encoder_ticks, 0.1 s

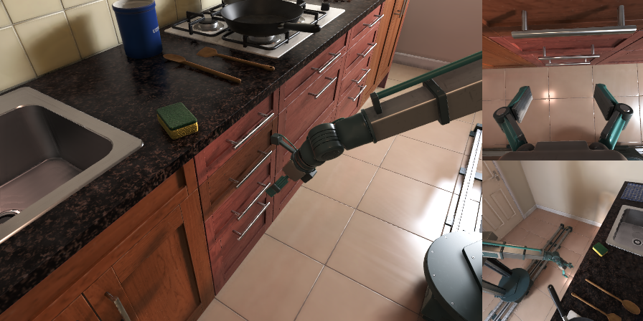R joints -6 64 124 116 -26 -41 51, 780 7 46, 46 -25 -86, -48 -88 0, 96. Torso joints 678. Base. Camera 796 699 714, 10 -76 -65, -99 -11 -3
1983,2777,124,116,1747,1587,2626,96,678,0,0,2048

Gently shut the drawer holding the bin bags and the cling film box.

done
